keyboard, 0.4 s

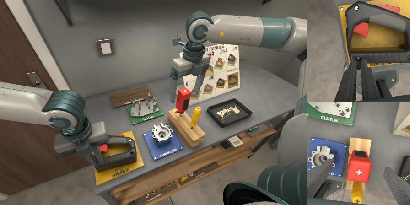R 129 389 444, 0 100 0, 90 0 45, 110. L -198 493 214, 0 100 -1, 92 0 38, 11. Base. Head -24 44. Camera 596, 0 70 72, 100 0 0

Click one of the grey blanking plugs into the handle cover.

R> d37 r16 s79 L> f1 w2 x11
